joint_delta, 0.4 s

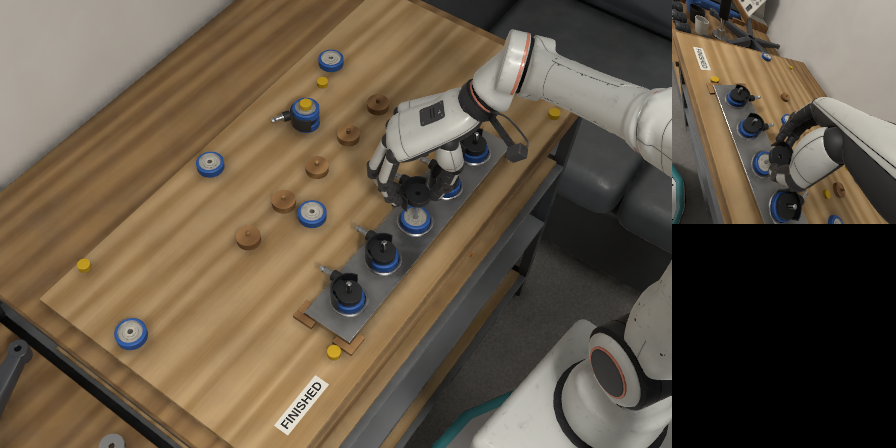R joints 22 -7 125 25 64 -107, 490 -34 110, 0 0 -100, 72 70 0, 42, tips 22 34 177, 34 97 178, 9 98 178, -14 60 79, -31 59 72. Torso joints 379. Base. Camera 5 650 1190, 40 -41 -82, -72 -69 -1

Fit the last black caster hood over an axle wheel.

R500506521522475486485t501515497i499494498m500492497r500500500l501500500
